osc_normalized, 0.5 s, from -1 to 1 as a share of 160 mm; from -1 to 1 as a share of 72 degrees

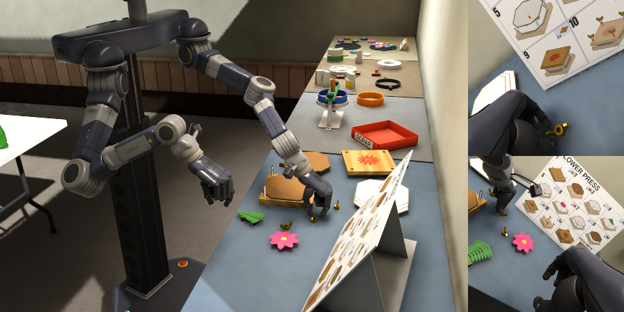R 499 -249 1003, 0 0 -100, 97 24 0, 17, tips 14 24 124, 15 69 125, 7 43 74, -10 40 66, -21 39 60. L 668 12 873, -8 -3 -100, -94 -32 9, 6, tips 15 -32 124, 16 -63 126, 6 -43 74, -10 -40 66, -21 -39 59. Base. Camera 1158 -1104 1658, -52 74 -44, 83 56 -5

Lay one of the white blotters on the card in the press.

[0.000, 0.000, 0.000, 0.000, 0.000, 0.000, 0.65, 0.000, 0.000, 0.000, 0.000, 0.000, 0.000, 0.000, 0.000, 0.000, 0.000, 0.000, 0.000, 0.000, 0.000, 0.000, -0.002, 0.000, 0.235, 0.000, 0.000, 0.000, 0.87, 0.000, 0.000, 0.000, 0.000, 0.000, 0.000, 0.000, 0.000, 0.000, 0.000, 0.000, 0.000, 0.000, 0.000, 0.000, 0.000, 0.000, 0.000]
